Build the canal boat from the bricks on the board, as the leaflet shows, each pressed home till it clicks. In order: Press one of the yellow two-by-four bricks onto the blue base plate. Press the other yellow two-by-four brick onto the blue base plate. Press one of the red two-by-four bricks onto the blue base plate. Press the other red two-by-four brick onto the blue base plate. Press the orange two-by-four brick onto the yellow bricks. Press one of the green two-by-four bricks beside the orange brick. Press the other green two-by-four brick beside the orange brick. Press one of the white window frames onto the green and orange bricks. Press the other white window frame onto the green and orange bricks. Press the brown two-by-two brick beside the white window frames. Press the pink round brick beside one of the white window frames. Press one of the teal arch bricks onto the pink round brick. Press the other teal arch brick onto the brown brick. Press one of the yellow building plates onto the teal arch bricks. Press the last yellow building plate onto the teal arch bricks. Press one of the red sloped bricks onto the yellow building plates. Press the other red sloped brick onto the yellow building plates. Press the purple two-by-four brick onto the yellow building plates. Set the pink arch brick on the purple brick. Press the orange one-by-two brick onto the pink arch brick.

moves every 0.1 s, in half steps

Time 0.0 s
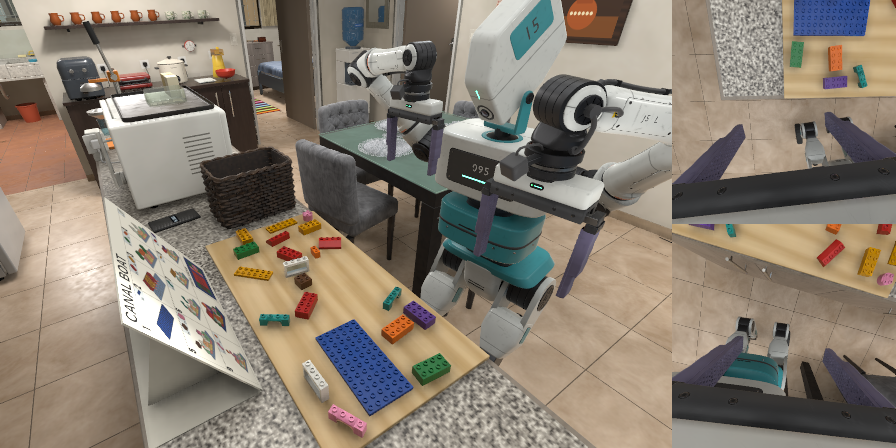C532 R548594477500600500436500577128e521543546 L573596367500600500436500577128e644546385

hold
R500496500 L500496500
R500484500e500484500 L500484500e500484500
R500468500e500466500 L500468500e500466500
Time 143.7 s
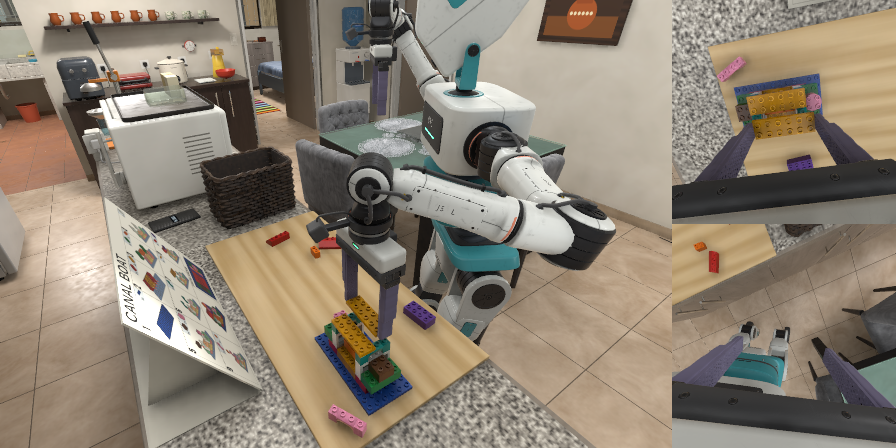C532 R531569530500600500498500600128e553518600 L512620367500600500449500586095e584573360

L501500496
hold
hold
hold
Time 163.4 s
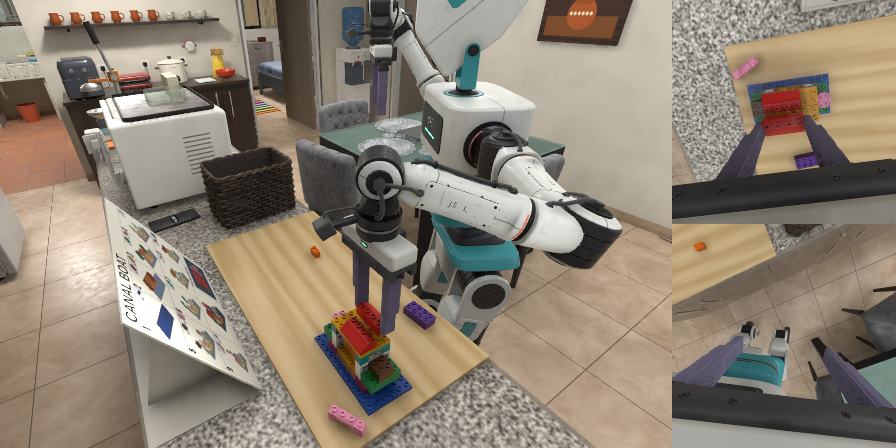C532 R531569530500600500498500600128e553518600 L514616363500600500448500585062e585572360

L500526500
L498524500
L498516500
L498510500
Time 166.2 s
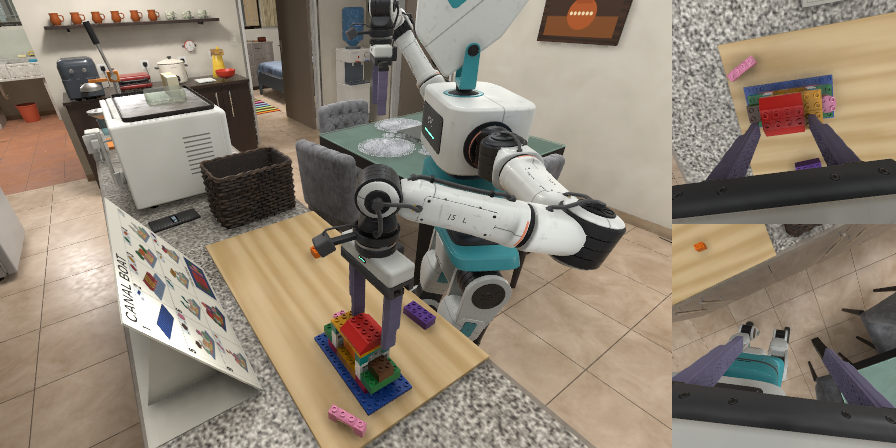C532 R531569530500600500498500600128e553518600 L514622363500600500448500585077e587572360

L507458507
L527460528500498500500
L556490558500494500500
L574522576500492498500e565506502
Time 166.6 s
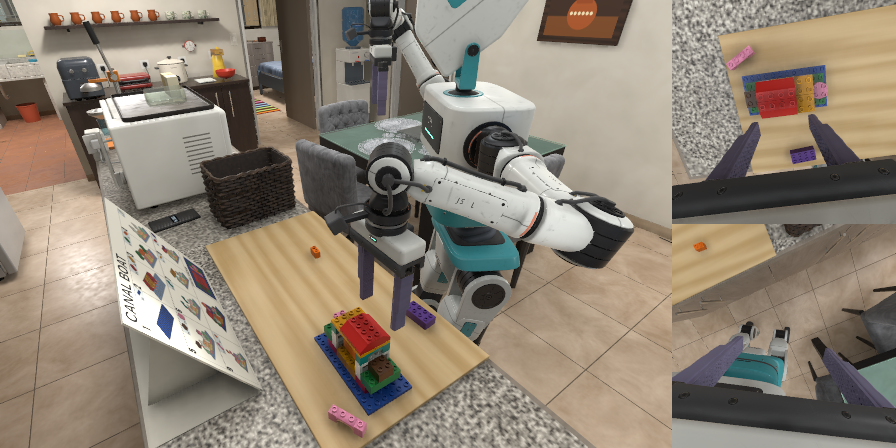C532 R531569530500600500498500600128e552518600 L520617369499600499446500584077e591572360

Re502504498 L577542581502492498500e570510505
L573558578502492500500e568506508
L568568574502492500500e567498512
L558570562502494500500e552498512
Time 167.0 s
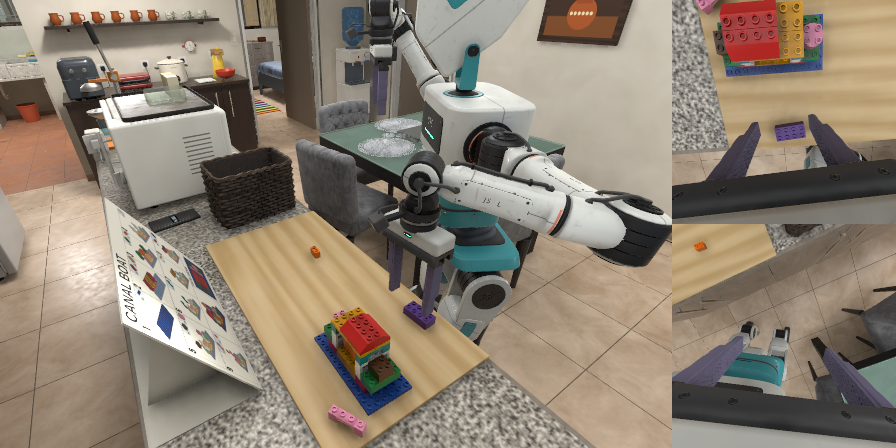C532 R531569529500600500498500600128e553518600 L536628386499600499441501581077e606573362

L539566541e534498509
L519546521504498499500e517500505
L507520509
L500504502
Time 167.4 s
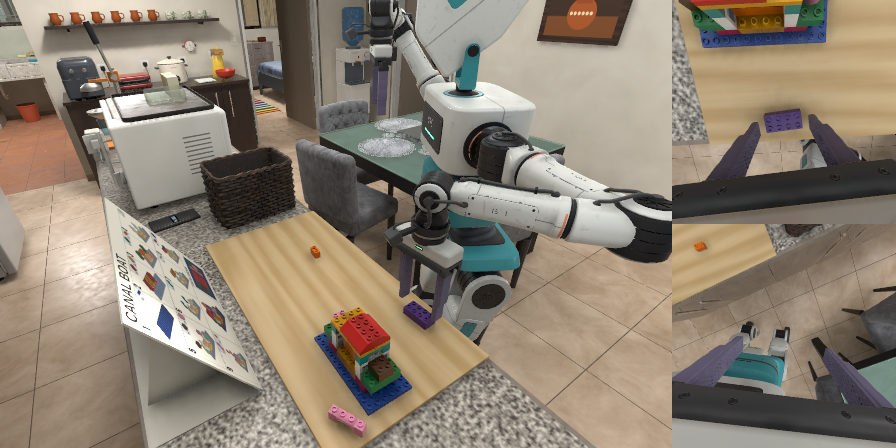C532 R531569529500600500498500600128e553518600 L542638392500600500439500580077e611573363

hold
hold
L502520500
L502536498
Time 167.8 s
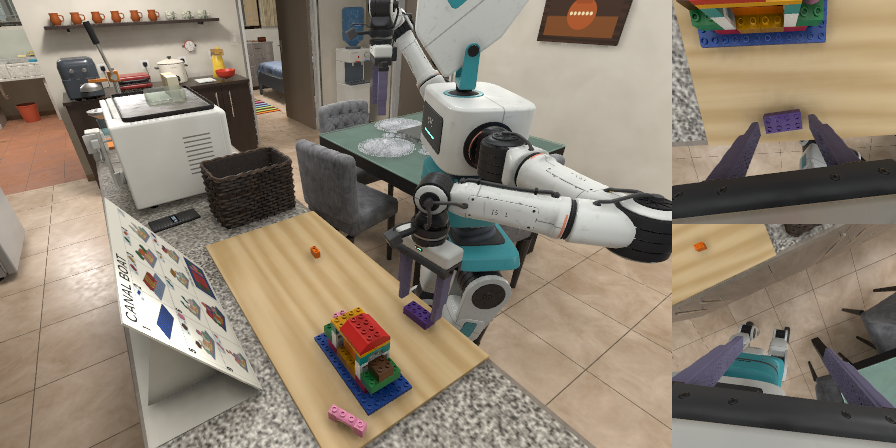C532 R531569530500600500498500600128e553518600 L542640392500600500440500580077e611573363

L502532498
L500520500
L500510500
hold
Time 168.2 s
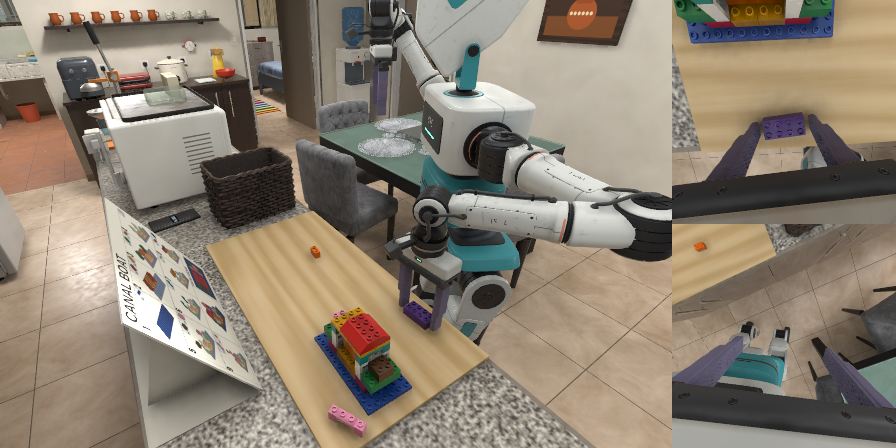C532 R531569530500600500498500600128e553518600 L542645391500600500440500580077e611572363

hold
L500500500500500500460
L500500500500500500460
L500500500500500500460
hold
L500500500500500500460
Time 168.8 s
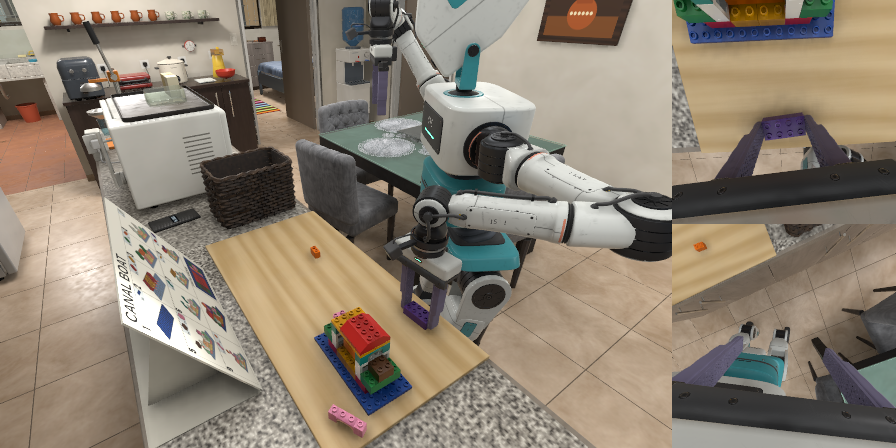C532 R531569530500600500498500600128e553518600 L542645391500600500440500580063e612572363

L500500500500500500490
L500494500500500500490
L498470500500498500490
L493442497500492500500
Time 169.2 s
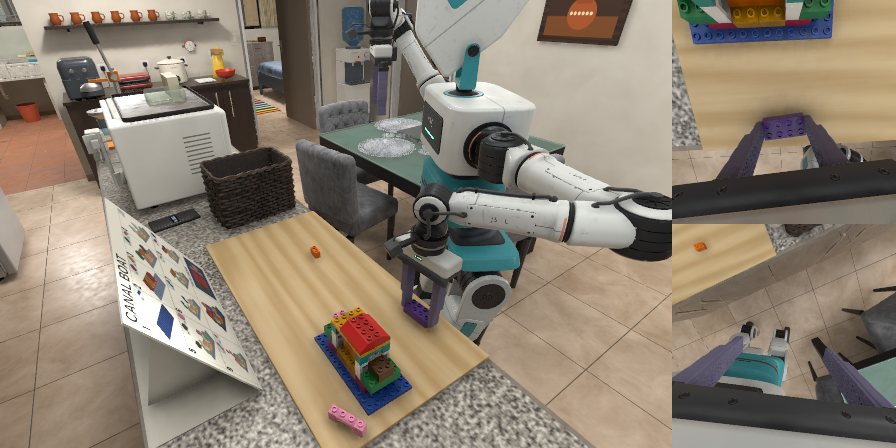C532 R531569529500600500498500600128e553518600 L541642391500600500439499579062e612572363

L476420486500472498500
L456410476500452498500
L443418468500438500500
L438432465500430500500
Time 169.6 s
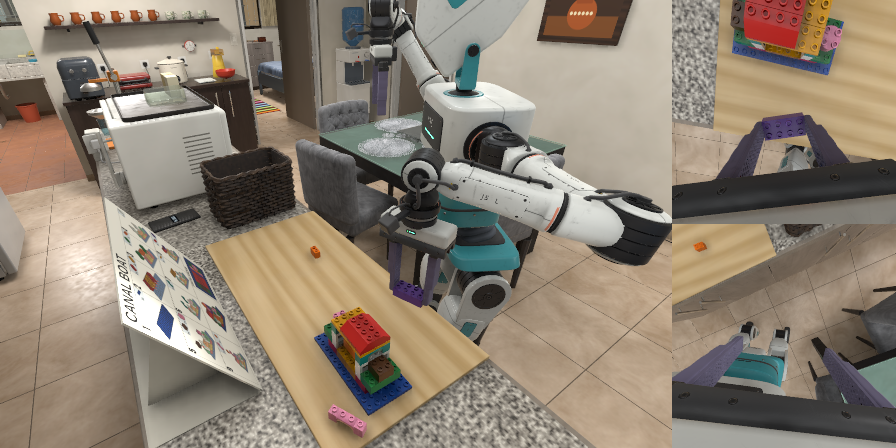C532 R531569530500600500498500600128e553518600 L533624387500600500417500556062e602572361

L436446465500428500500
L434458464498428500500
L434466464498428500500
L434474464498428500500
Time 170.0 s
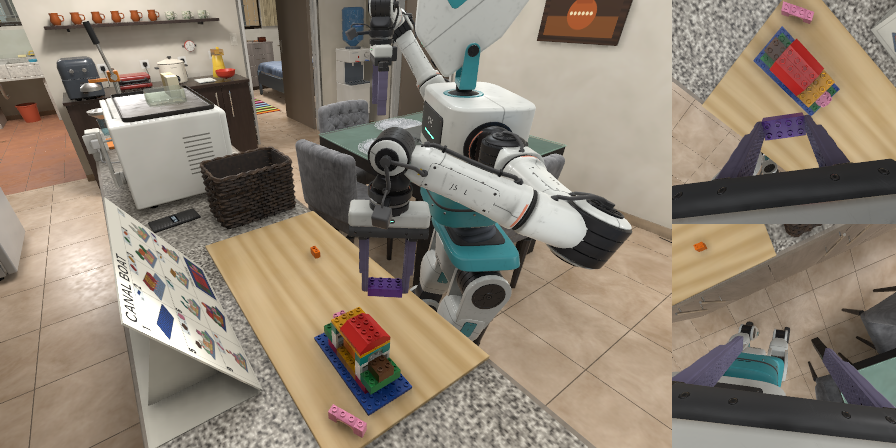C532 R531569530500600500498500600128e553518600 L521615380500600501401500511062e587572360

L434484464498428500500
L438494465498430502500
L451510471498444502500
L466522479498462502500e481498505
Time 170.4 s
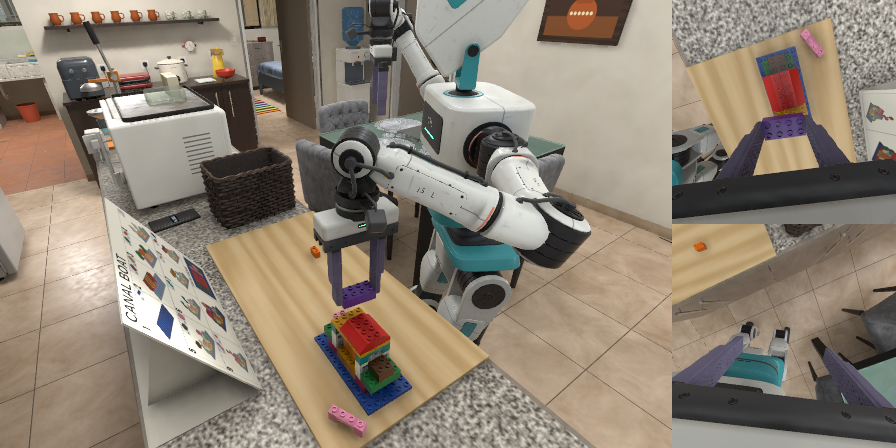C532 R531569530500600500498500600128e553518600 L506612372500600500410501456062e575572361

L482518491498480500500e494498503
L493506497e500498502
hold
hold
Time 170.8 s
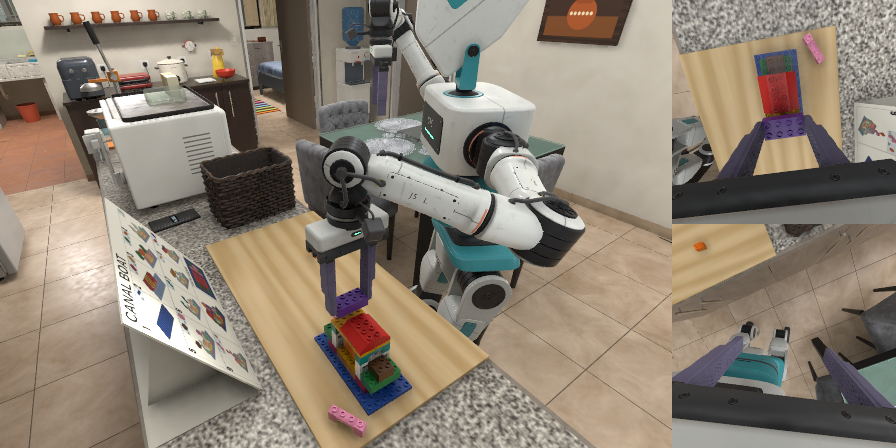C532 R531569530500600500498500600128e553518600 L504615371500600500415500448062e574572362

L502512502
L503522504
L500526502
L500524500
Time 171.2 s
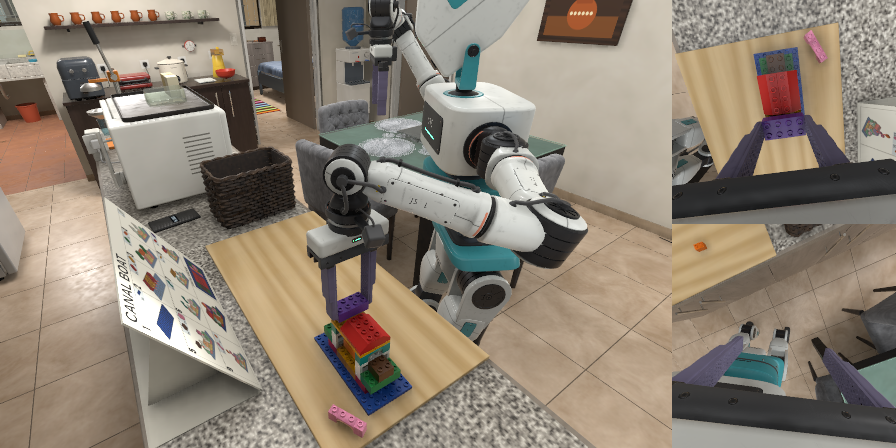C532 R531569530500600500498500600128e553518600 L504618371500600500415500448062e575573361

L502516498
L502508498
L502506498
L500506500
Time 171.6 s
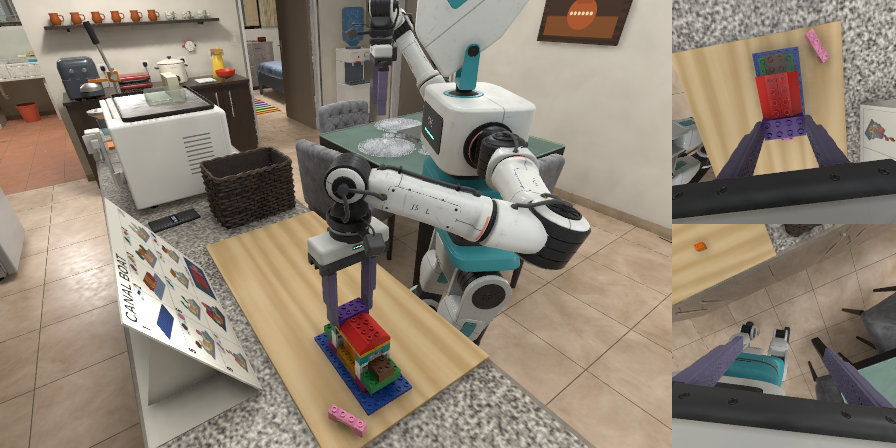C532 R531569530500600500498500600128e553518600 L504621371500600500415500448062e576573361

L500504500
hold
hold
L500512500
L500522500
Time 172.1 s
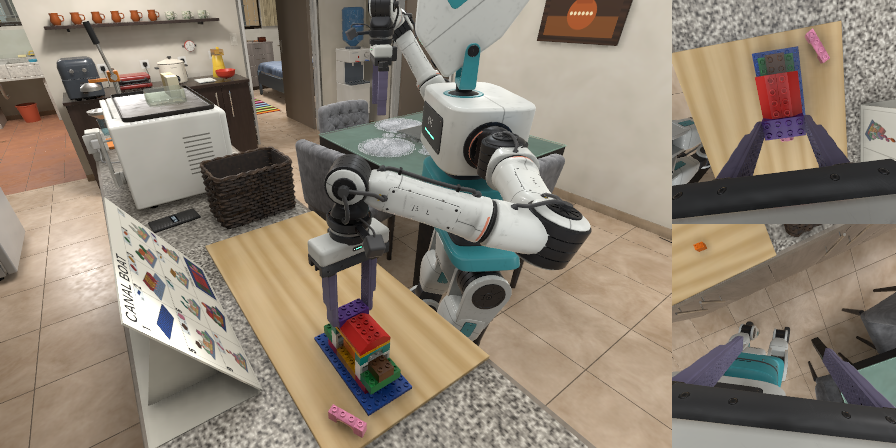C532 R531569530500600500498500600128e553518600 L504622371500600500415500448062e576573361

L500526500
L500530500502500500500
L500530500
L500524500
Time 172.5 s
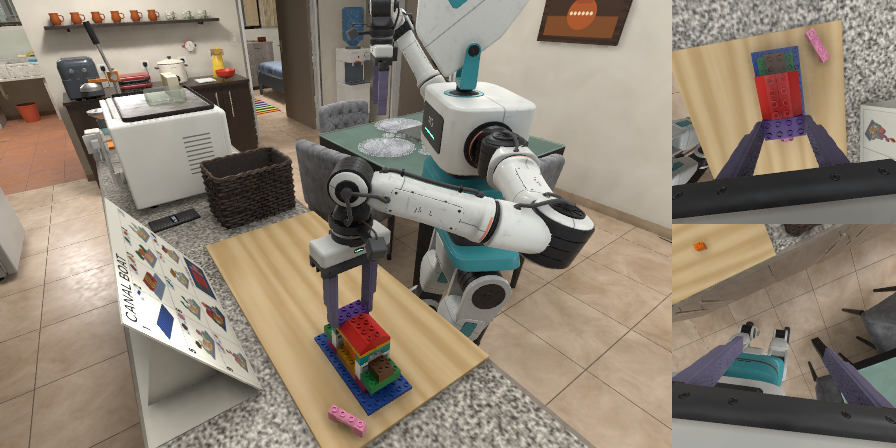C532 R531569530500600500498500600128e553518600 L504622371499600500415499448062e577573361

L500514500
L500502500
L500500500
hold
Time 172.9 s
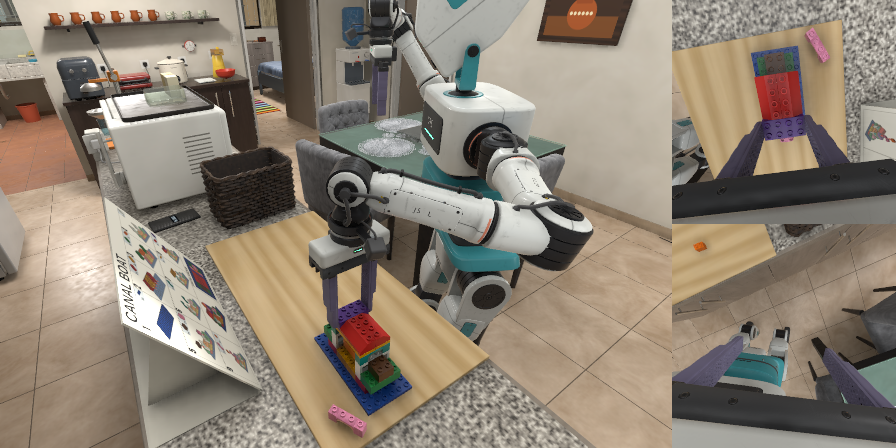C532 R531569530500600500498500600128e553518600 L504622371499600500415499448062e577573361

hold
L500500500500500498515
hold
hold
hold
